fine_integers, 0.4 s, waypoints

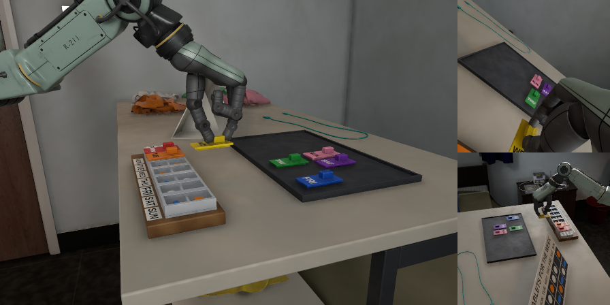R 555 -157 90, 1 0 -100, 99 11 1, 6, tips 19 39 148, 21 75 150, 8 54 78, -14 51 69. Base. Camera 448 -745 230, 20 94 -29, 98 -22 -3
55470,-15650,8974,20851,23376,77,588,1885,3910,14832,2090,7452,14982,840,5364,7776,-1382,5073,6885,0,0,0

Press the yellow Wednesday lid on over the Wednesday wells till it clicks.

48370,-14276,8665,21044,23335,-57,0,2030,5390,14357,2319,5974,14499,839,5363,7606,-1382,5171,6726,-1,0,1
